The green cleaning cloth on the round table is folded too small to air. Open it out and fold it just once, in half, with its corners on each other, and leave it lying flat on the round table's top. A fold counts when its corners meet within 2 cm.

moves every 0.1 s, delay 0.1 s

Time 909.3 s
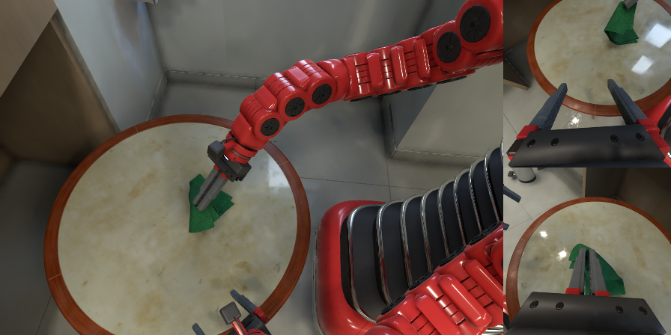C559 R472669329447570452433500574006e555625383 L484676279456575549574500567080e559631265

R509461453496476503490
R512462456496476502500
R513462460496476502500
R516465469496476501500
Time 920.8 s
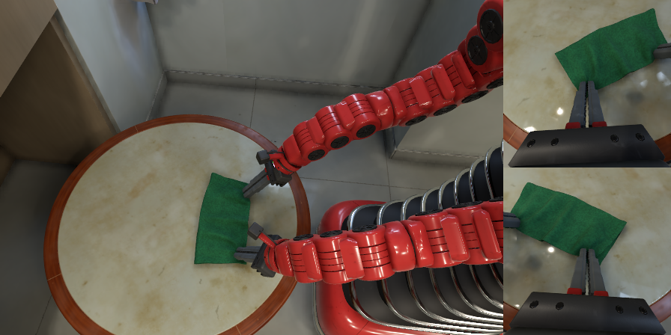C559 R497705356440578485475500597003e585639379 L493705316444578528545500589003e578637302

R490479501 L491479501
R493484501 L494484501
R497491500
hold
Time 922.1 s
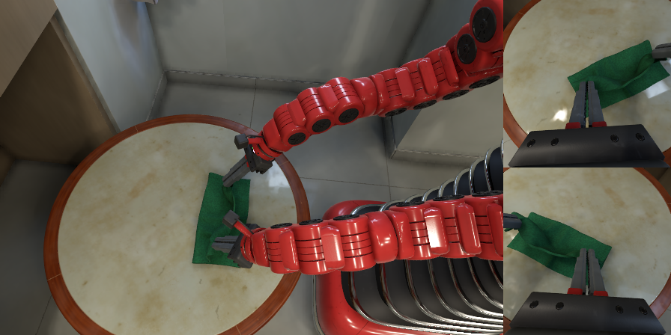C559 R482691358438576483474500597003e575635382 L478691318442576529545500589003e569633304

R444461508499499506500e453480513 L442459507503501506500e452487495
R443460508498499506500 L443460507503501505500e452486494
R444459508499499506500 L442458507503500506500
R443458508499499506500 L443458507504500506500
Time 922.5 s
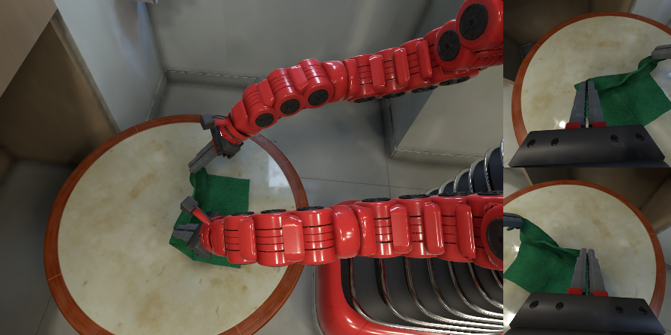C559 R459676361432571480472500596003e554626386 L455676321437571532546501589003e548627303

R444459508499499506500 L444459507504501506500
R443457507498499507500 L444458507503501506500
R444456508498499507500 L445457506503501506500
R446455507499499507500 L445456507503500506500
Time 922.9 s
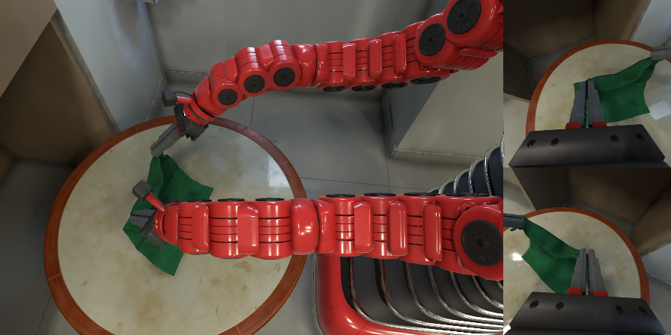C559 R439662364428565477470501596003e538618385 L435663323433566535546500589003e531619301

R447454508499499507500 L446453506504500507500
R450454506499499507500 L451454506504501506500
R468462505499500506500 L469460503503501505500
R491472502 L490471501
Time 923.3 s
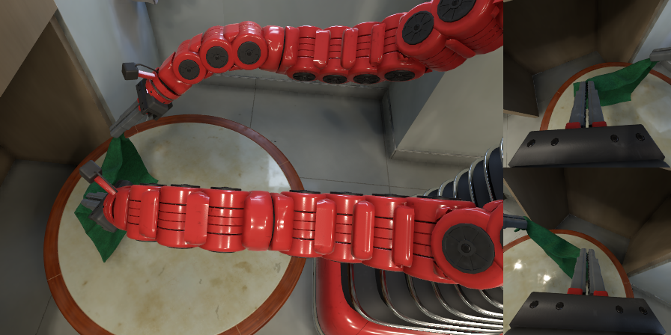C559 R422647366423559474469501595003e524609384 L417647325429559537547500588003e516609297

R519497499501500500500 L519499499500500500500
R538522497501500496500e529521506 L538522497499500497500
R549542494502500494500e536528504 L549543495497500494500
R552551494502500493500e538530503 L550549495497500494500
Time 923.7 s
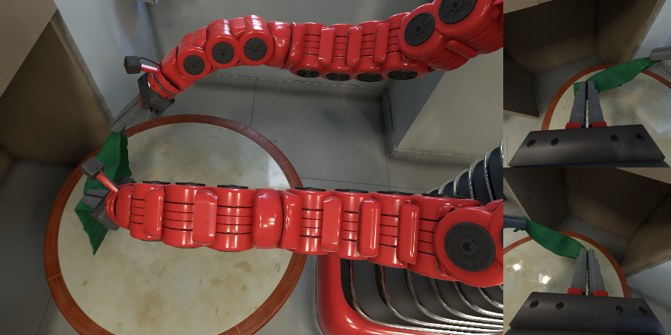C559 R431651366425561476470500595003e532613386 L427651324430561537547500588003e525614300

R552551493502499493500e538526503 L551552495496500493500
R552552494502499492500e536525502 L552553495496500493500
R553551494502500492500 L552550495496500493500
R554549494502500493500 L555550495496500493500e541524502
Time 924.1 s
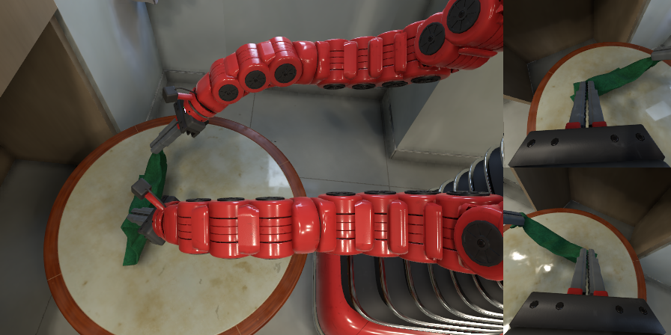C559 R448668363430568478469499595003e546622387 L444668322435568534547500588003e539623302

R556547494502500493500 L556546494497500493500e543522501
R558544494502499493500 L558544494497500494500e545520501
R558540494501499494500 L559542493497500494500e546518502
R560539494501499494500 L561541494497500494500e548516502
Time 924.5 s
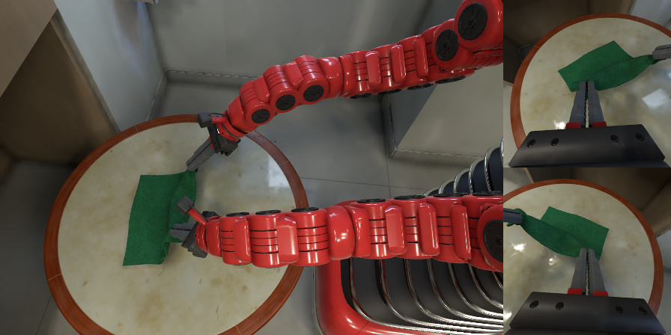C559 R465682362435573479469499595003e556627387 L461682321439573532547500588003e550628303

R560537494501500495500 L561538493497500495500e548514500
R559535494501500495500 L558535494497500496500e547512499
R548527494 L549530495498500497500
R535522496500500497500 L535523496498500498500
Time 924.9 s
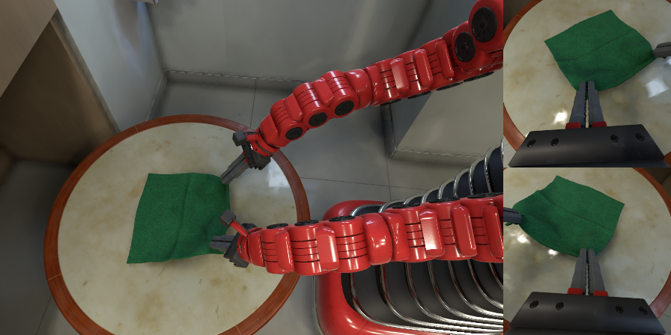C559 R487696360440577481469500595003e576634387 L483696318444577530547500588003e570634303

R519519495 L520519501
R508519493 L509518505
R500517492 L501517508
R497513491 L499514509
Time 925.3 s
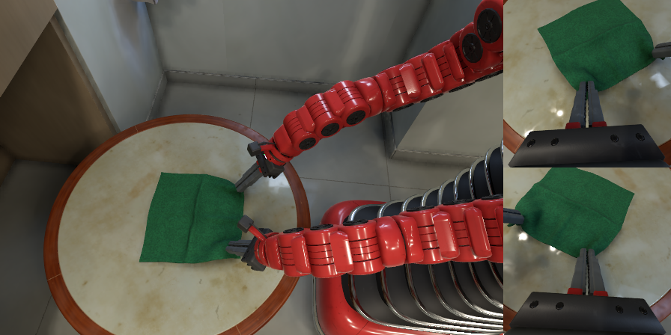C559 R492702358441578481469500595003e579636385 L488703319445578529547500588003e574636303

R498510492 L499510508
R500508494 L501507506
R501504500 L501503500
R502502505500500500509 L501503495500500499510
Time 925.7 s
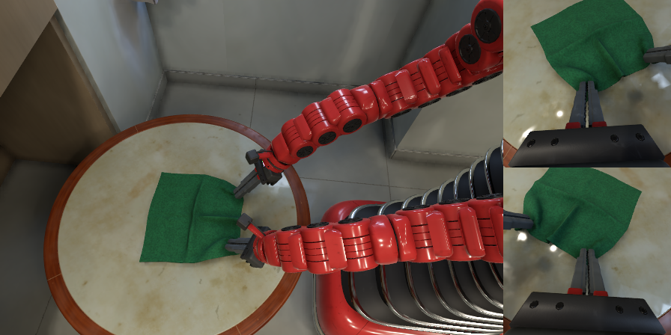C559 R491705356441578480469500595003e577637383 L487705321444578529547501588003e573637304

R502502510 L500502491500500499509
R502501512501500500521 L500502488500500499519
R502501512 L500502488
R502499510 L500500489
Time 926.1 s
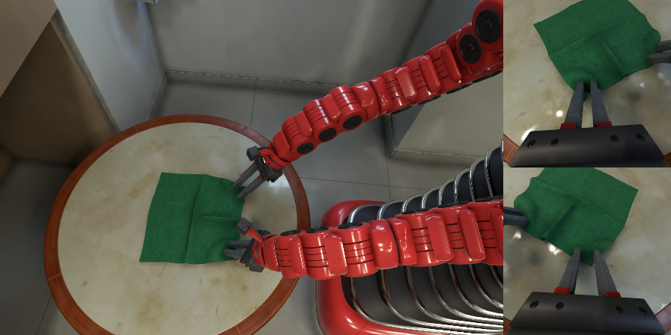C559 R492705359440578481469500595026e578637385 L487705318445578529547500588012e572637302

R503492508 L502492491
R506482507500500499500 L506483493
R514471507 L515472492e517492502
R524467508500500499500 L522467488499499500500e524490502
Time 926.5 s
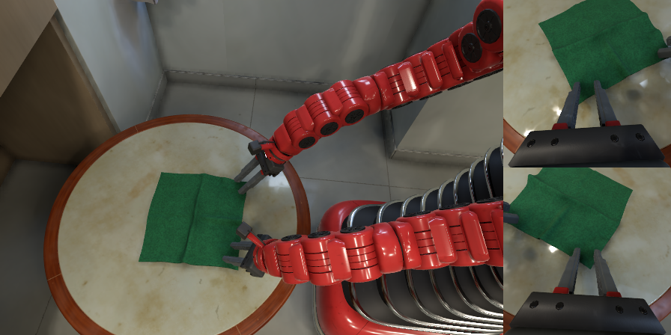C559 R494701362441578481469500595026e581635389 L489701315445578529547500588026e575636301

R525472507 L524473487499498499500e524491500
R522482505 L520483488e519493500
R513493504 L511492493
hold
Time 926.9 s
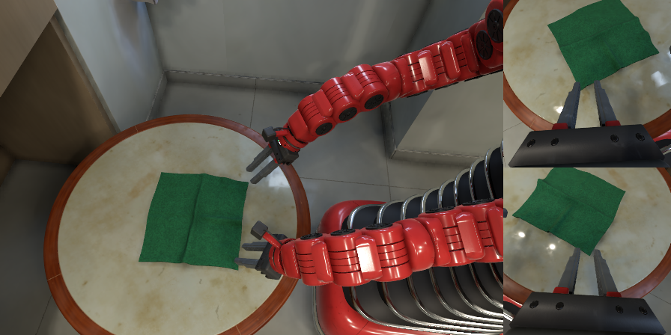C559 R501693364441579481469500595026e588631392 L496694312445579528545500589026e582633301

R501499500 L502499499
R501499499
hold
hold
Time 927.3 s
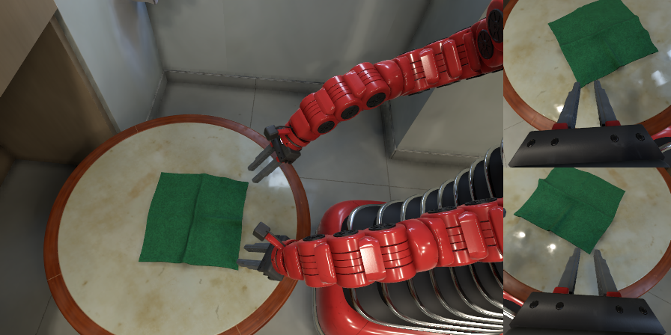C559 R501693364441579481469500595026e588631393 L496694311445579527545500589026e582633301

R501499500500500499500
R498501499 L498501501
R494505497500500500500 L495505502
R489511494 L490511505500501501500
R484517491 L485518507
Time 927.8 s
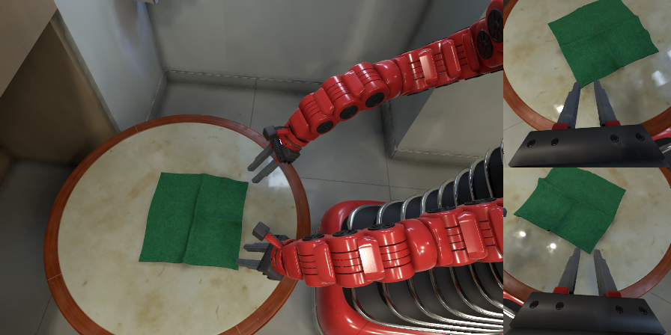C559 R500695364442579481469500595026e586632392 L495695312445579527545500589026e581634301

R483521489 L483521508501501501500
R485524490 L483522506
R489521492500500501500 L489521504
R494516496 L495516502500501500500
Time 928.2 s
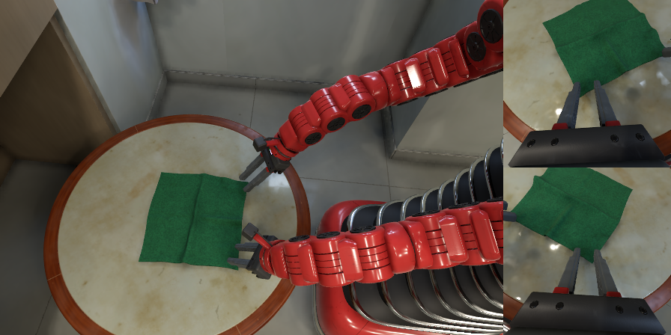C559 R494702360442579481469501595026e580636387 L489703314445579529546500589026e575637300

R498510497500500501491 L498509501500501501491
R501505497 L501504503
R502502495501500500490 L504503505500500500490
R503502494501500499491 L505503507500500499491
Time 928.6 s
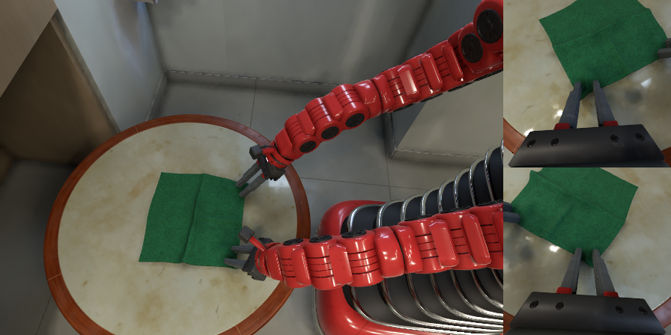C559 R493705359441578480469500595018e579637386 L488705315444578529546500589017e574638300

R503502495 L505503507
hold
hold
hold
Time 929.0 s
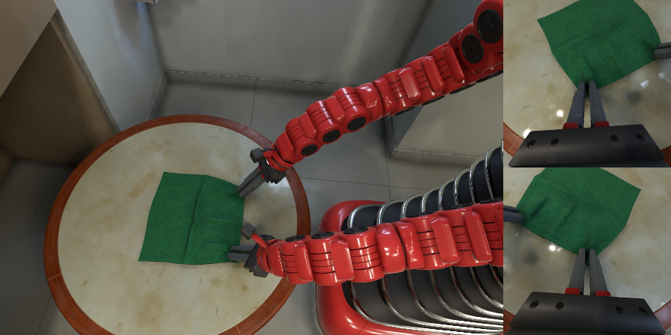C559 R494705357441578481469500595007e580637384 L489705317444578529546500589007e575638301

R502502500500500500495 L502503501500500499495
hold
hold
hold
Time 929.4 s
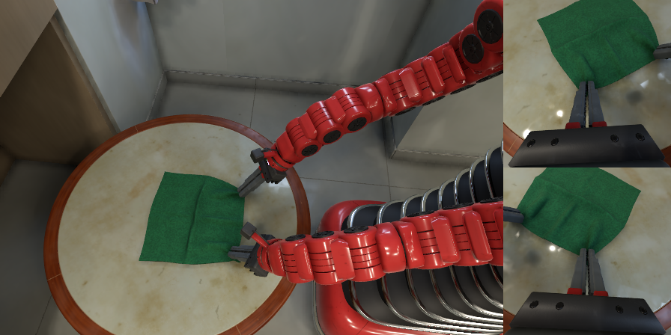C559 R494705357440578481469500595003e580637384 L489705317444578529546500589003e575637301

R500499501500500499500 L500500501
R497493501 L497493501
R494485501 L494486502
R491478501 L491479501e492493502
R493480501 L491480501e493494501
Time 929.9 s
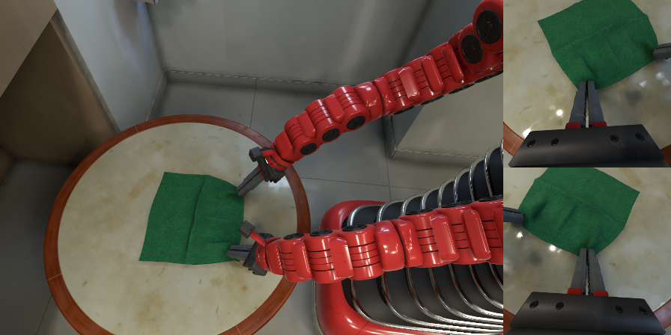C559 R492703357441578481469500595003e579636385 L488703317445578529546500589003e573636303

R494487500 L494486500
R498495501
hold
hold
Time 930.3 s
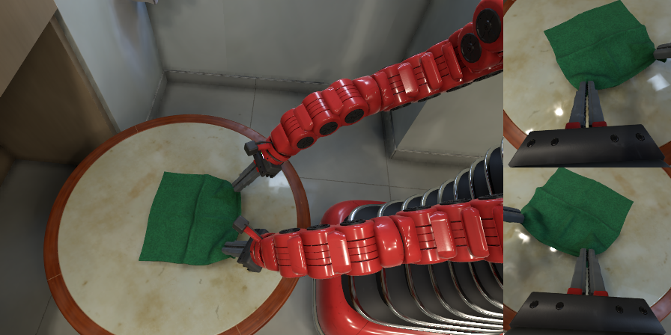C559 R490698357441578481469500595003e577635386 L486699317445578529546500589003e572635303

hold
hold
R499491499500500501500 L499491500500501501500
R497481500499500502500 L497481500501501502500
R494465500499500504500 L494465501502500503500
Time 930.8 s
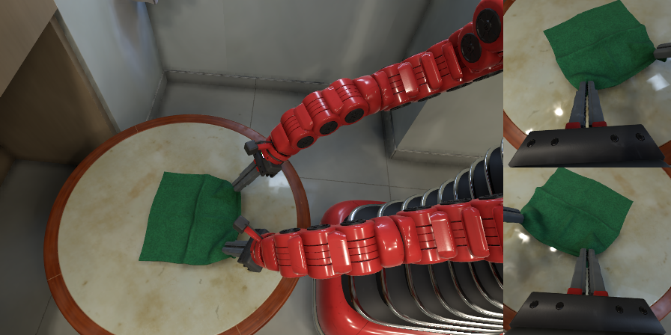C559 R490698358441578481469500595003e578635386 L486698317445578529546500589003e573635303

R492452501498500505500 L491452501503500505500
R489442500498500506500 L489443501503500506500e499484506
R488439501497499506500e498483509 L488440501503500506500e497484504
R487439500497499507500 L487439501503500506500
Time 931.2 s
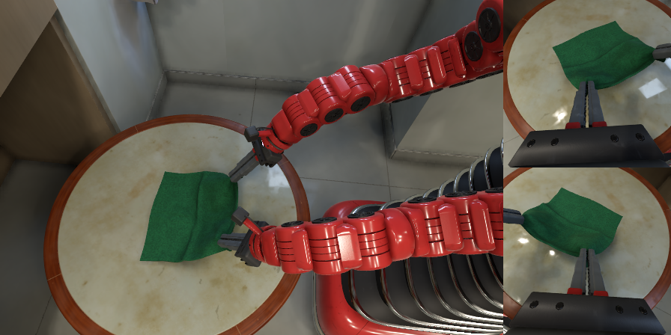C559 R488681358436574480469500595003e578629389 L483682318440574531546500589003e573629305

R486438501497499507500 L487439501503500506500
R486439502498500507500 L487439502504500506500
R485437501498500507500 L486439502504500507500e486483503
R483440502498500507500 L483439502504500507500e482484501
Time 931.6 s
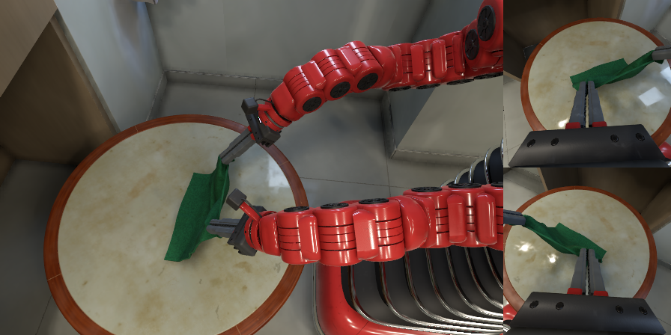C559 R484663358431569477469500595003e577624391 L479664318436569533546500589003e571624307

R479443501498500507500 L479444502503501506500
R468465504 L468464504502501504500
R457488504 L458490505
R452513505e459501498 L451513506
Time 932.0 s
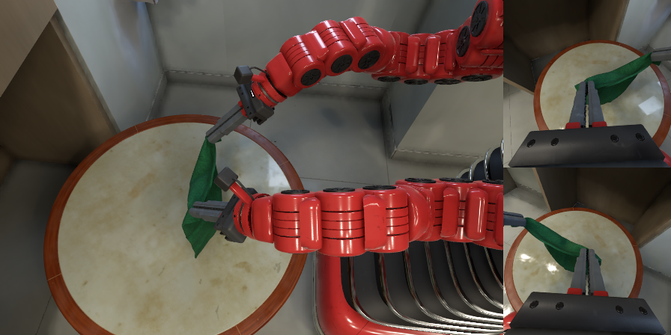C559 R477645359427564476469500595003e570619392 L472645319432564536546500589003e564619307

R451526506501500500500e461505494 L452527504500500499500
R454534506501500499500e462507490 L453532504499499499500
R454534506502501498500 L455534504499499499500
R455536506 L455534504499499499500
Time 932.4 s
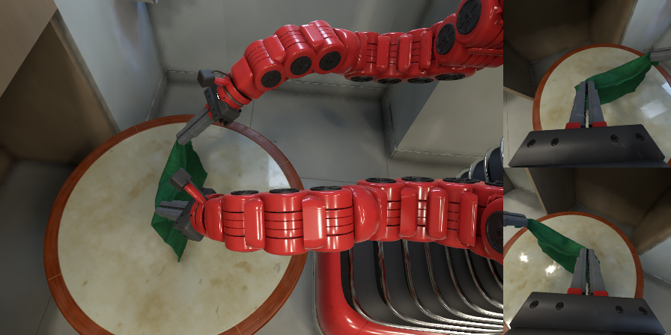C559 R460652361427564475468501595003e556620391 L455653321433565536547500588003e549620307

R455535506502501498500 L456535504499500498500
R458538506502501497500 L457536504498500498500
R460538506502501497500 L461539504498500497500
R472544504503501496500 L473544502498500497500
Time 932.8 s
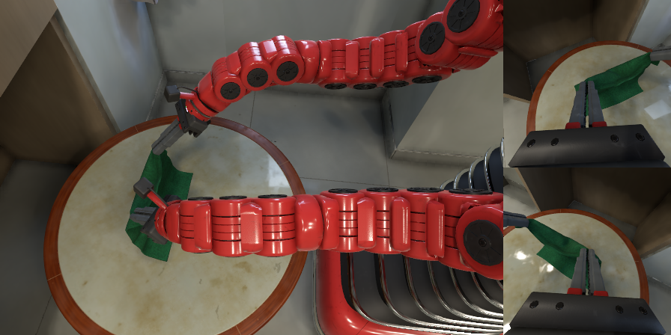C559 R442666363430567475468502595003e538620384 L437667324435568534547500588003e530620301

R486548502504501496500 L486546499498500496500
R508545499504501495500 L508544497498500495500
R523537497503501495500 L523537496498500495500
R527524497502501496500 L527525496
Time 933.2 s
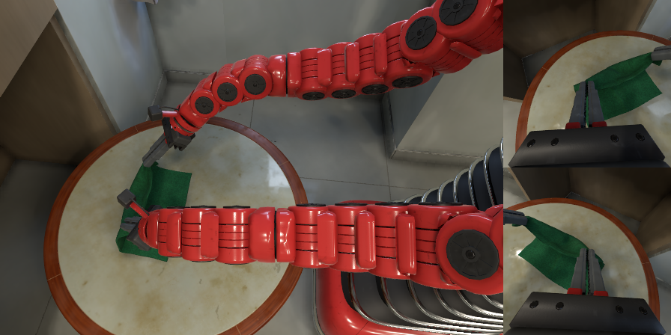C559 R437682364433571477468501595003e533622379 L433682324438572533547500588003e525621296

R522515497501500497500 L522516497498500498500
R513507499 L512507498
hold
R501499499
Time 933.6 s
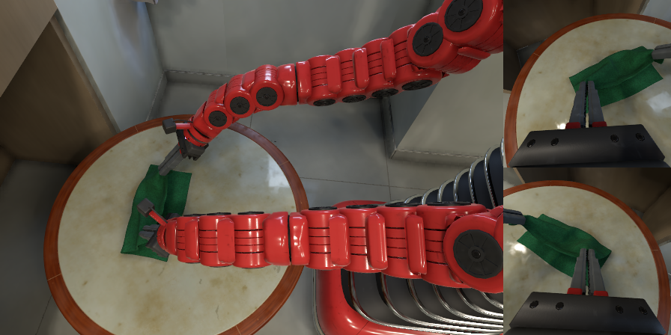C559 R444688363436574479469500595003e537624379 L440688323440574531547500588003e529624297

L501499500
hold
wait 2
R506503501 L505503499
R512509502501501499500 L510509499500500499500
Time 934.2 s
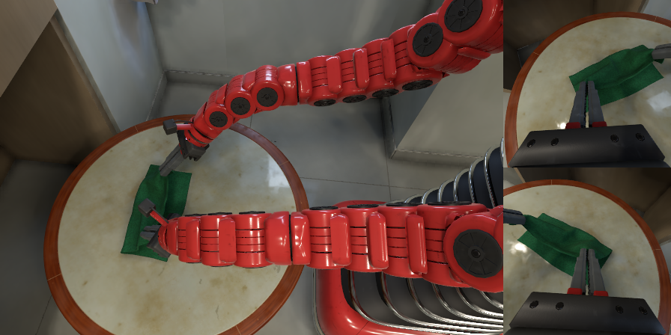C559 R444688363436574479469500595003e537624379 L440688323440574531547500588003e530624298

R521518503 L516518498500501499500
R524523502501501499500 L520524498499501498500
R522525503500501499500 L518525498
R515523501500501499500 L513521499
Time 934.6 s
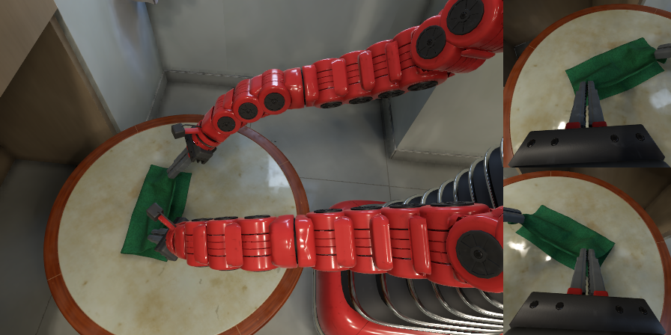C559 R451694363437575480470500595003e543628380 L445695322442575531547500588003e533628297

R507519497 L507518502500501500500
R502516493 L503517505
R498514492 L501515509
R497514492 L500513510
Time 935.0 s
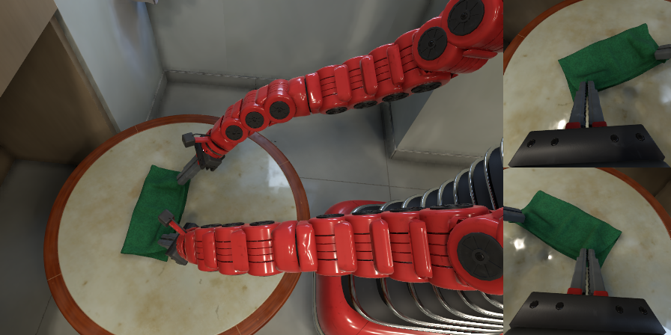C559 R453700363437575480470501595003e543630378 L447701322442575532548500588003e533629296

R498511493 L501510509
R499507494 L500506505
R501503500 L501503499
R501501505500500500512 L500502495500500500512
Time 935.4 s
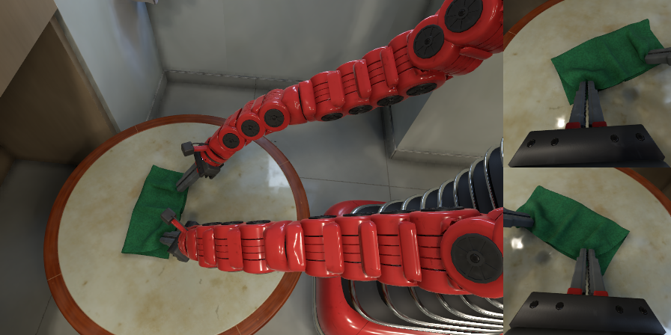C559 R452705360437575480470500596003e540630374 L447705325442575532548500588003e530628296

R502501509 L500502490
R502500513500500500526 L499501487500500499529
R503500513 L499501486
R503500513 L499501487
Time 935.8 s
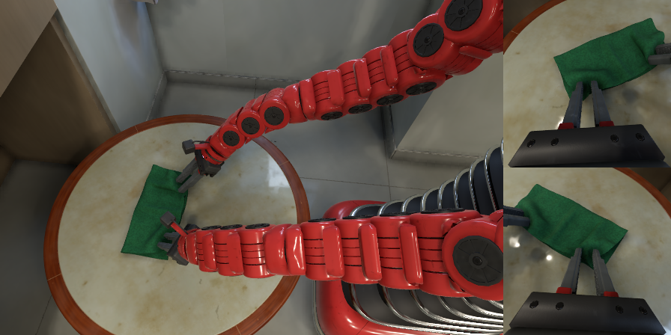C559 R453705362437575480470500596029e540630376 L447705323442575532548500588022e529628294

R502501509
hold
R501500503
hold
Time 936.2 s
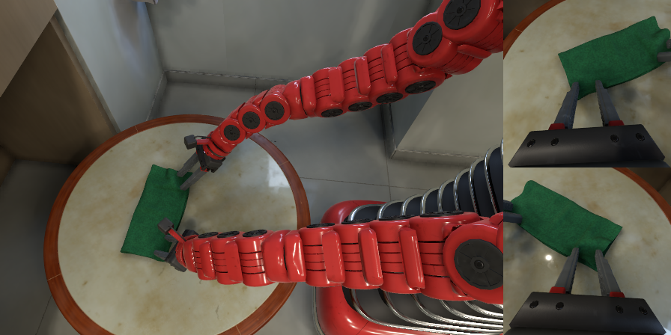C559 R453705365436574480470501595032e541631378 L447705320442575532548499588032e529628292

hold
R501499502 L501500497
R502492503 L501492495
R504482505501500499540 L503482494499500500540
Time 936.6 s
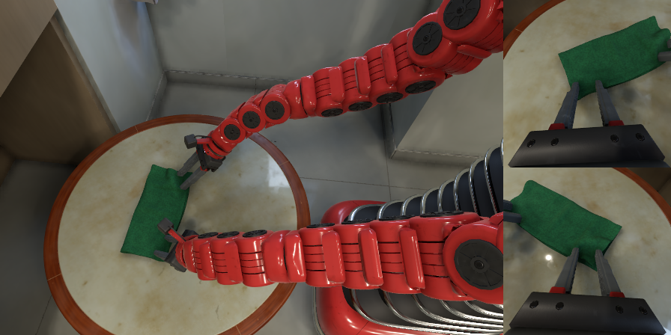C559 R453705366437575480470501595032e541631378 L447705320442575532548499588032e529628292

R511468508501498500540e520498518 L509469490500501501540
R520459509500497500540 L515459485500502501540
R529457513499496501540 L524458479500504501540
R534460513499495501528 L528460477500505501526
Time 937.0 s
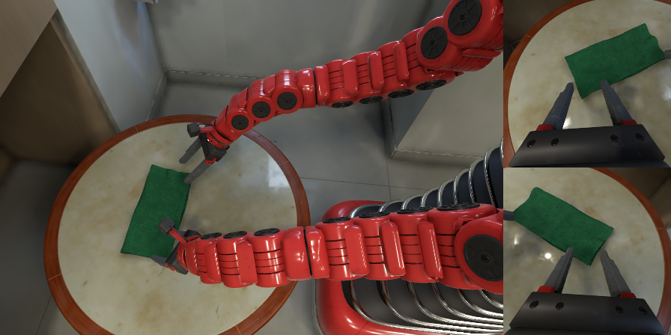C559 R457694369437575480469499595059e547630383 L450694316442575533550500587060e536629295

R536466512499494501500 L531467476500506501500
R536472511499493501500 L530473477501506501500
R529479509498494501500 L524480481
R521487506 L518487487500503500500
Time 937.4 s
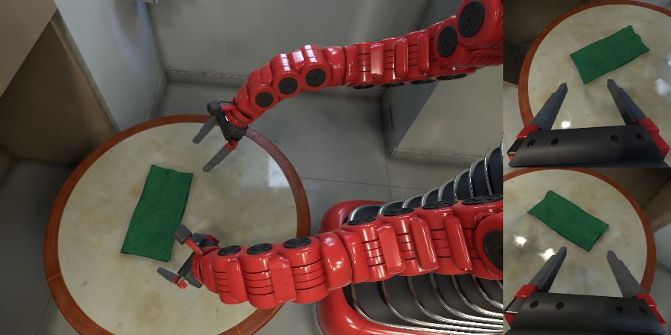C559 R470683373438575477463499593080e560627394 L460683308443574537555500584079e547629295

R511493503 L509493493500502500500
hold
R502499499500499500500
R501499499500499500500
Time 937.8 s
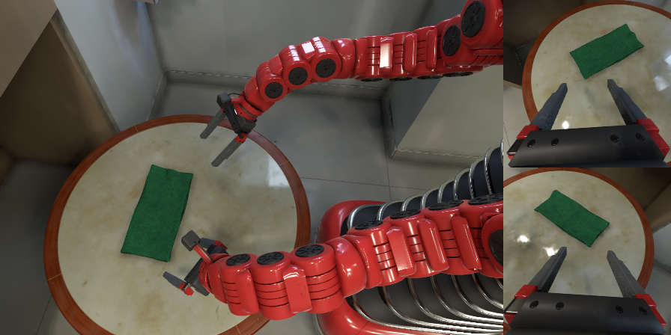C559 R473681374438574474461500592080e565626398 L463681306444574538557500582079e550629293

hold
hold
L501499500
R501499500
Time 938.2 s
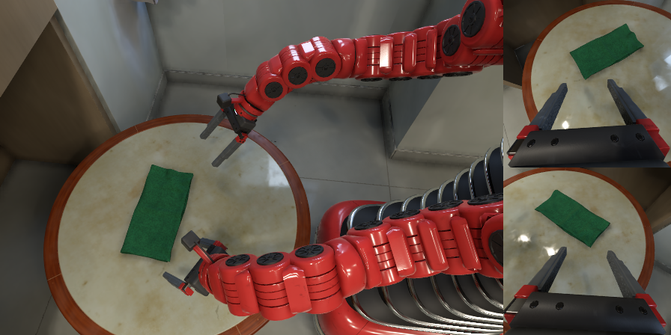C559 R473681374438574474461500592080e565626398 L463681306444574538557500582079e550629293

hold
hold
hold
hold
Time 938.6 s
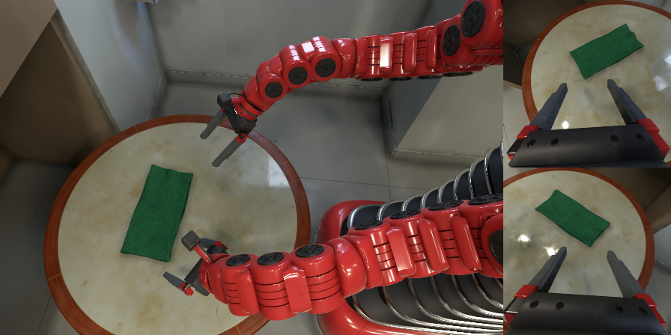C559 R473681374438574473461500592080e565626398 L464681306444574538557500582079e550629293

hold
hold
hold
hold
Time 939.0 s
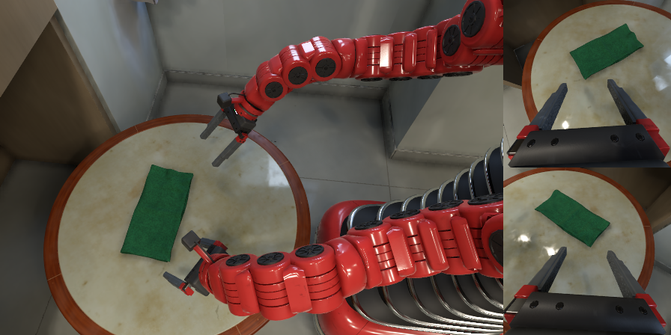C559 R473681374438574473461500592080e565626398 L464681306444574538557500582079e550629293

done
